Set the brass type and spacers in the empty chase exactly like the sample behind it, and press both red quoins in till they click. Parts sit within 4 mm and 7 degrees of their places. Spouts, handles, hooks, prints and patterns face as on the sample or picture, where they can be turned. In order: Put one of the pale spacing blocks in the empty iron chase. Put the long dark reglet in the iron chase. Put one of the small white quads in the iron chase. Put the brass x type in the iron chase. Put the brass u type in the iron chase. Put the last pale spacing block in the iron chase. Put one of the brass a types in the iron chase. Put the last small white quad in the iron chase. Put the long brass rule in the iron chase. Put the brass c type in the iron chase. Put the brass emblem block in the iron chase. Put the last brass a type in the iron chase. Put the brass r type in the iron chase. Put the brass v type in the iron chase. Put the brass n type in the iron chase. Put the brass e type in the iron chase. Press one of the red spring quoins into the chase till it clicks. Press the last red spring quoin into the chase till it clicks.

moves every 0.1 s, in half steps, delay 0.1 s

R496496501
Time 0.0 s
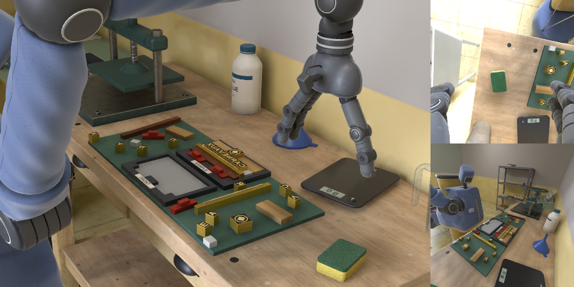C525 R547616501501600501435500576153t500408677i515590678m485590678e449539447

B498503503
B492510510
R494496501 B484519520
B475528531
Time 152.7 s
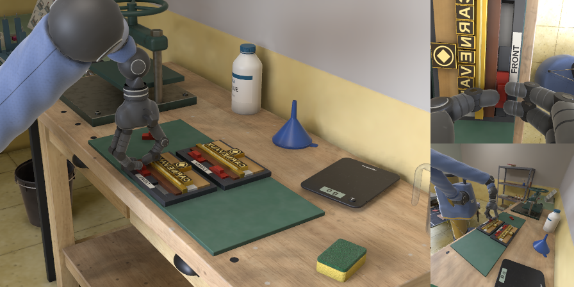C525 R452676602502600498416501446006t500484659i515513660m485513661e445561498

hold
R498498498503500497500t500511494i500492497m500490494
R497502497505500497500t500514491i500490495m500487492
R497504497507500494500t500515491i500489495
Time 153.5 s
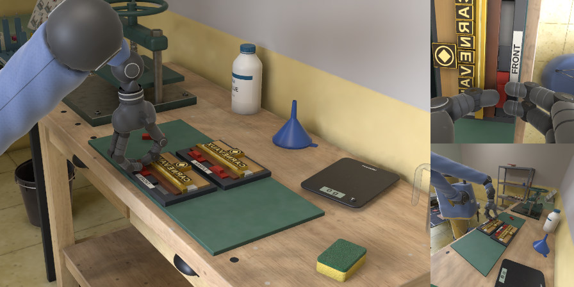C525 R452676602509600503416509446007t500484659i515513660m485513660e445563493

R498522498i500488494m500487494
R498522500
R498522500
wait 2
R498514500
R498506500
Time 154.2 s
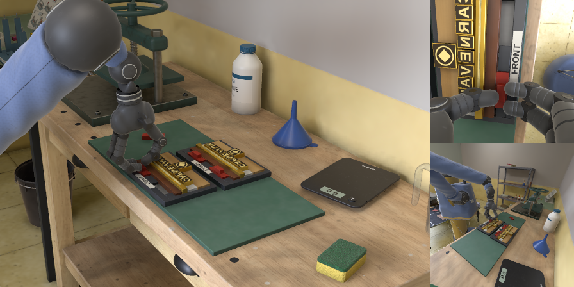C525 R452677602510599504417510446007t500483658i515512659m485512659e445563493

R498502500500500500500
R498498500t500512494i500491496m500490496
R498496500t500504497i500497498m500496498
Rt500499499i500500499m500500499
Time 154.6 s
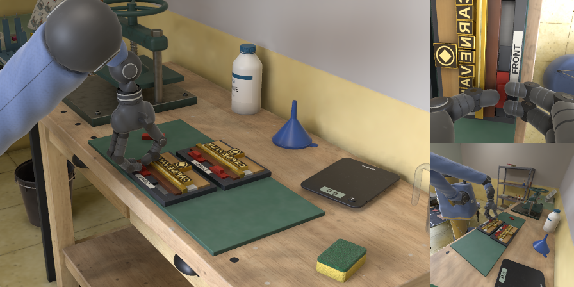C525 R452676602509599504417510446007t500484659i515513660m485513660e445563492

Rt500497499i500502499m500502499
Rt500495500i500503500m500503500
Rt500496500i500503500m500503500
Rt500498500i500503500m500503500
Rm500503500
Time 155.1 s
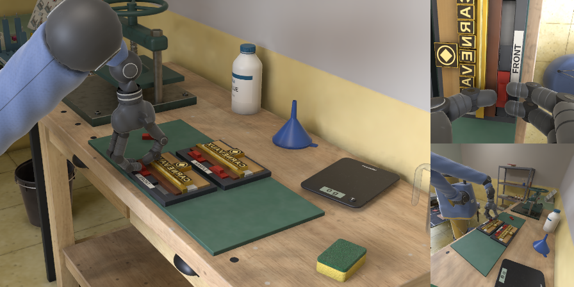C525 R452676602509599504417510446014t500480659i515516660m485516660e445563493

Rt500501500i500502500
R496494499
R496488501
R498478511500494500500
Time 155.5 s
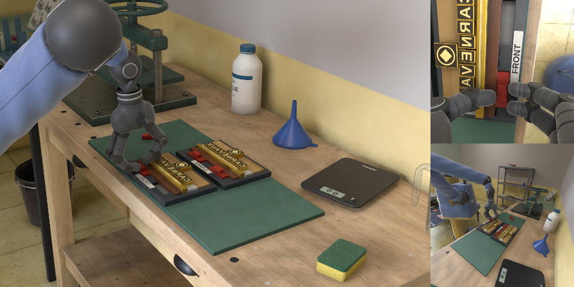C525 R452676602509599504417510446015t500480658i515518660m485518660e445563493

R500472529498484500500
R500470564497468503500
R501472596495454503500
R503476614495444503500
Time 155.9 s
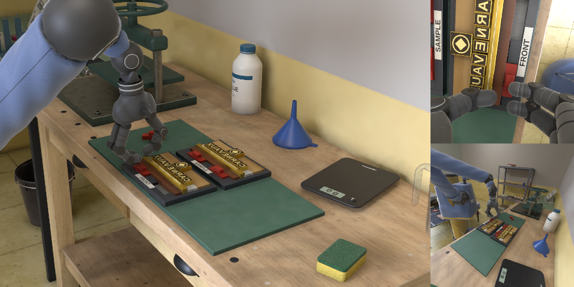C525 R452670611507600503426508433015t500481658i515518660m485518660e443556505

R504482618495438503500
R504492618497438505500
R504502618497438505500
R503512614499442504500e527520611
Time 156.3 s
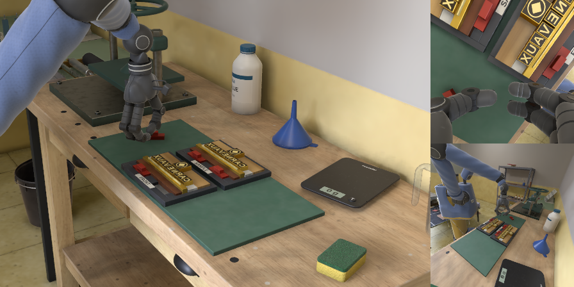C525 R454668636504600500461502408015t500481658i515518660m485518660e439549532

R503516604501446504500e554552594
R506518581501458504500e559560571
R503514557500470502500e541548552
R497506533502482502500e529536530
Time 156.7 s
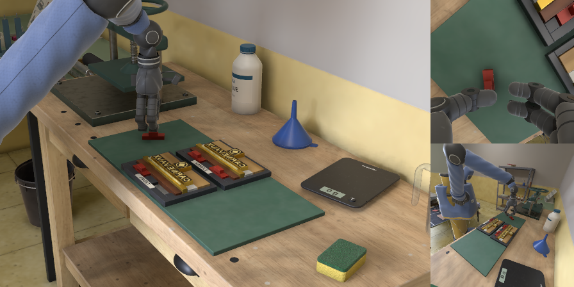C525 R455672655500600499495499400015t500481658i515518660m485518660e448558549

R495500515502490502500e523528513
R497500505e524524505
R498502500e521524503
Re515518503
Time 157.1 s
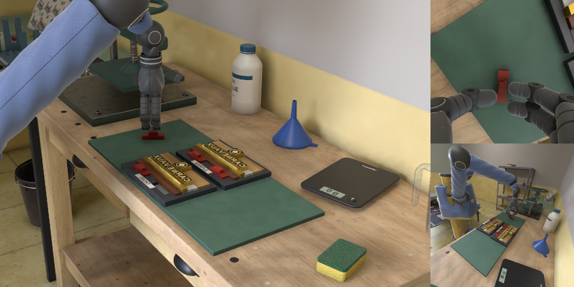C525 R455673659500600500501500400015t500481658i515518660m485518660e452562551

hold
hold
hold
hold
hold
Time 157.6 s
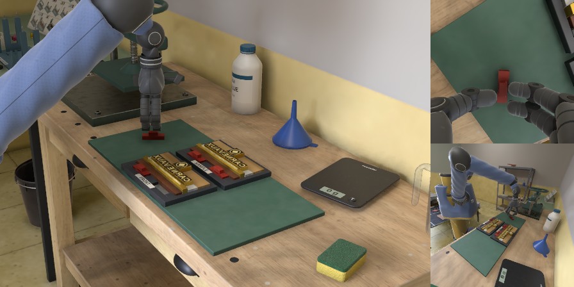C525 R455673659500600500501500400015t500481658i515518660m485518660e452563550

R500498498
hold
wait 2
R495504497
R495512497
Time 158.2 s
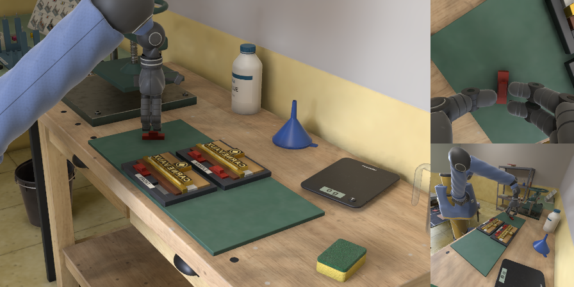C525 R455673659500600500501500400015t500481658i515518660m485518660e452563550

R495518497
R495516497500502498500t500504500i500496500m500496500
R496510499t500505500m500495500
R496504499t500505500i500496500m500495500
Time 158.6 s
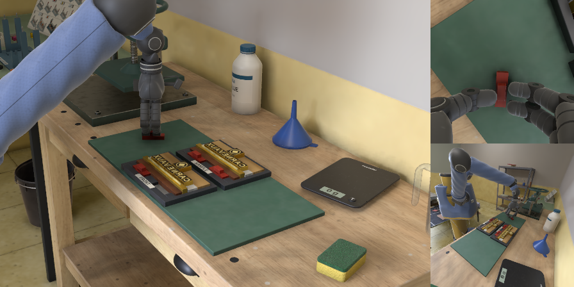C525 R455677658500600500500500400012t500483658i515516660m485517660e453564551

R498502498t500498500i500496500m500495500
Rt500499500i500500501m500499500
R498498498t500502499i500499499m500498499
R498496500m500500499
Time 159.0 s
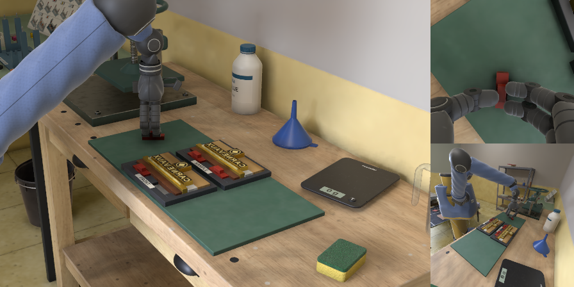C525 R455678658500600500500500400008t500483658i515514660m485513660e453564551

R498494500t500503499i500499499m500499499
R498492498m500498499
hold
Rt500503499i500498500m500497499
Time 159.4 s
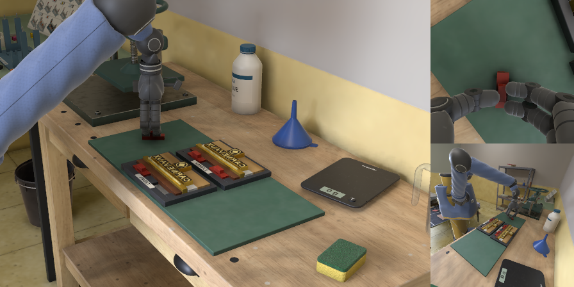C525 R455677658500600500500500400007t500484658i515514659m485514660e453564551

hold
Rt500504498i500497499m500496498
Rt500505498i500496499m500495498
Rt500505497i500496498
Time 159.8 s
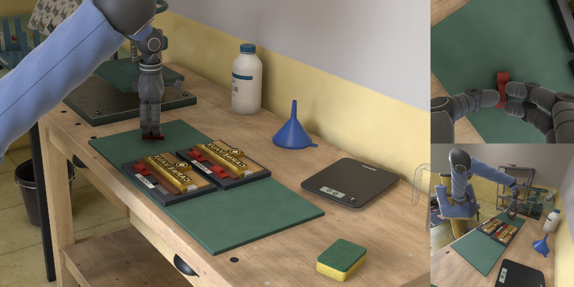C525 R455677658500600500500500400007t500485658i515514660m485514660e453564551

R496494501t500506497i500495498m500494497
Rt500507496
Ri500494497m500493497
hold
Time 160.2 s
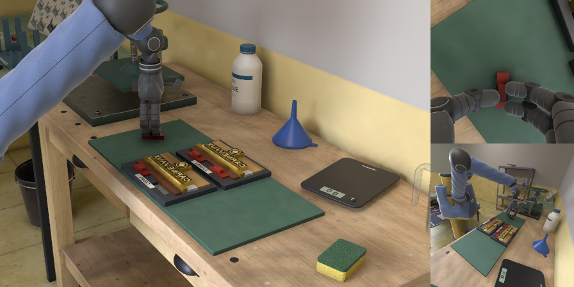C525 R454677658500600500500500400007t500485659i515514660m485513660e453564551

Rt500508495m500493496
hold
R498494498
R498488498
R498474498
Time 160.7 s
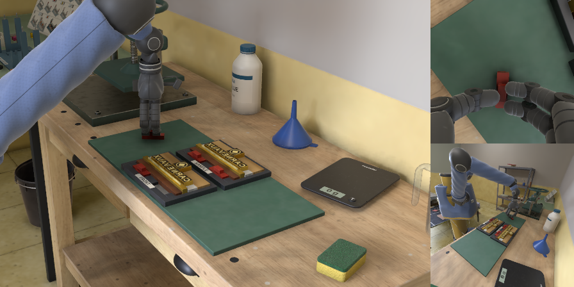C525 R454676658500600500500500400007t500485659i515513660m485513661e453563551

R498458498
R499452486500504500500
R502458463500514500500e506500462
R508468428500526500500
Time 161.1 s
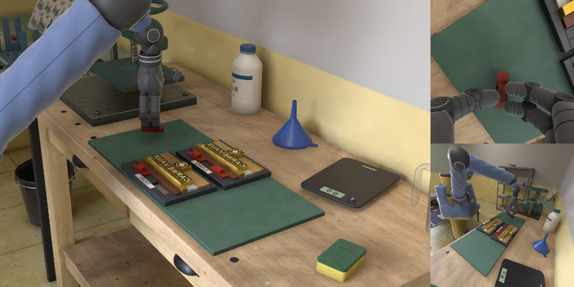C525 R455669656500600500498500400007t500485659i515513660m485513661e451561546

R515472396500538500500
R517476375498544498500
R515478369498546498500
R515486369498548498500e522544380
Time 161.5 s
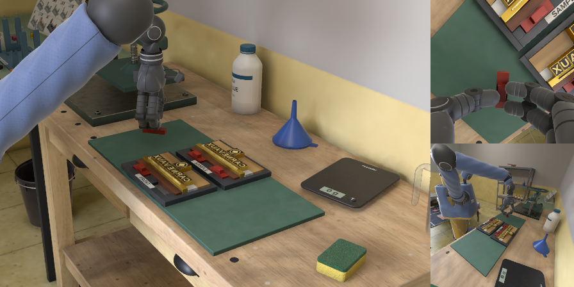C525 R458664638500600501475501403007t500485659i515513660m485513661e454563528

R517492367498548498500
R517500375496546499500e510546389
R513506388496540499500e490526404
R510508399496536499500e478510413
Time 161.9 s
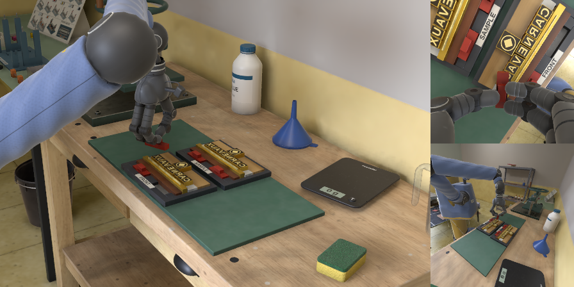C525 R462664609501600501442501419007t500485659i515513660m485513661e457575497

R511508403496536499500e471506416
R511512403498536498500e469510417
R511514411498532498500e467506426
R508512426498526498500e464492441
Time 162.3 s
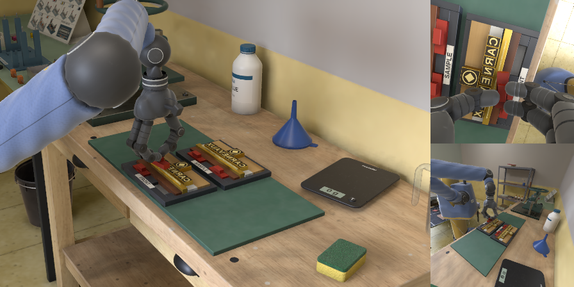C525 R465667589501600500423501436007t500485659i515513660m485513661e450577479

R504508448498518498500e462480461
R501502469498510498500e469478480
R501500485498506498500e476478493
R499500494e482480500
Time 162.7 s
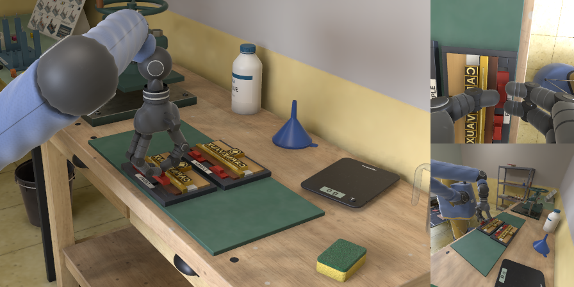C525 R466669579501600499416501445007t500485659i515513660m485513661e444572474

Re484480502
R498498498e484480502
Re486484501
hold
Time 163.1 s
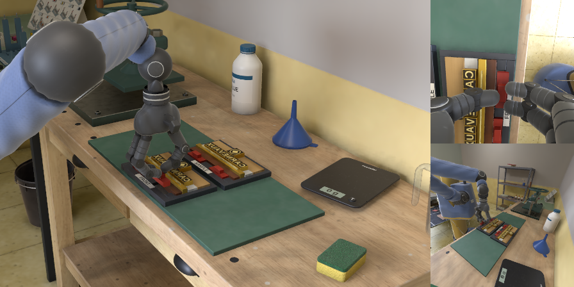C525 R466669579502600498416500446007t500485659i515513660m485513661e440567475

hold
hold
R496508501e499494506
R497516503498498498500e495486513
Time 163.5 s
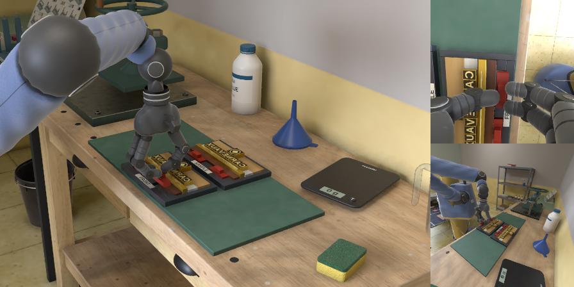C525 R466669579502600498416501446007t500485659i515513660m485513661e439566475

R497518503e493484514
R498514500e492488508
R500506500e497492505
R502500502500500498500
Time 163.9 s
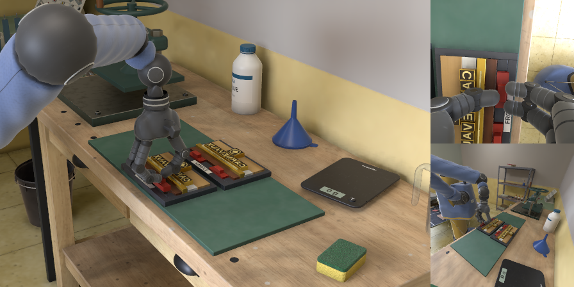C525 R466674579502600497416500445007t500485659i515513660m485513661e437562478

R501498504495500495500
R497500505490500492500
R493500506490500494500
R493502506498500498500
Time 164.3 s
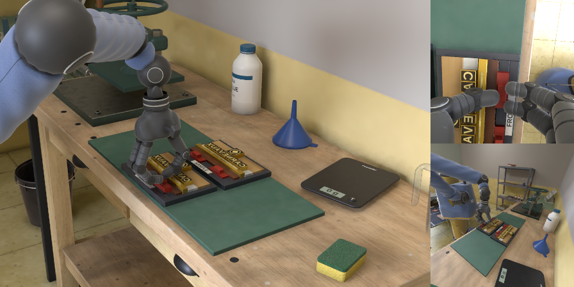C525 R467674580506600492416501445007t500485659i515513660m485513660e437558485

R496502499507500505500
R499504494514500507500
R499504496512500506500
hold
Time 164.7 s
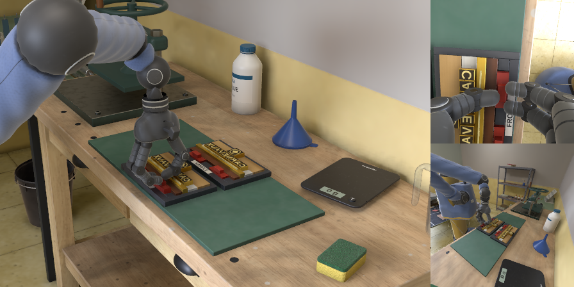C525 R467675580503600497416501445007t500485659i515513660m485513660e438564478

hold
R496496501
Rt500511494i500492496m500491495
R498498498504500499500t500514491i500489494m500488493
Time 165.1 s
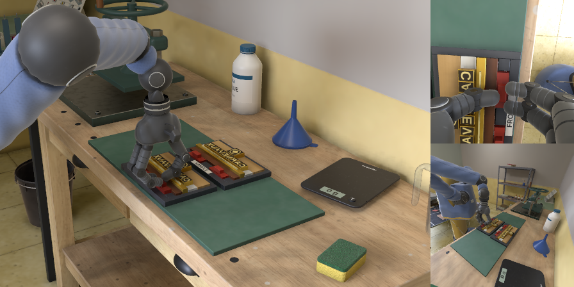C525 R467676580502600498416501445007t500485659i515513660m485513660e438564478

R498502498506500499500t500515491
R497506497507500496500m500487493
R495508497506500492500i500488494
R496510499505500493500
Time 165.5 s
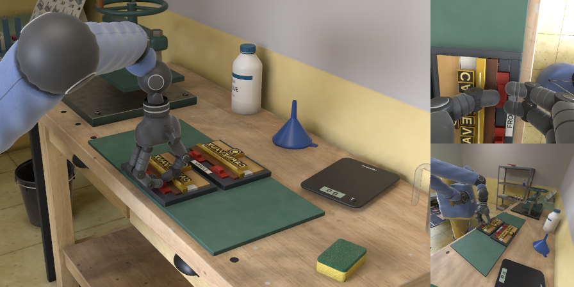C525 R467676580504600502416505445006t500485659i515513660m485513660e438567473

R496516499503500495500
R498520498
R498522498500500498500
R498522500
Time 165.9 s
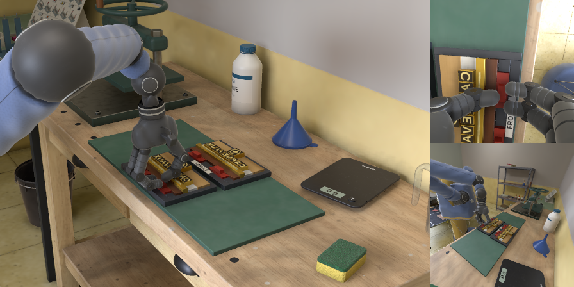C525 R467677580508600505417509445007t500484659i515513659m485513660e438568471

R498522500
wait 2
R498514500
R498506500
R498500500
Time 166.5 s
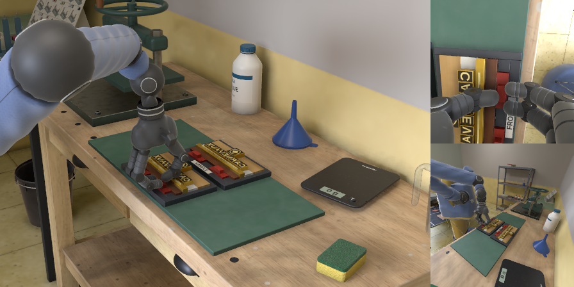C525 R467677580508600504417509446007t500484658i515513659m485513659e438568472

R498496500t500512494i500491496m500491496
Rt500504498i500497499m500496499
Rt500498499i500500499m500500499
Rt500497499i500502499m500502499
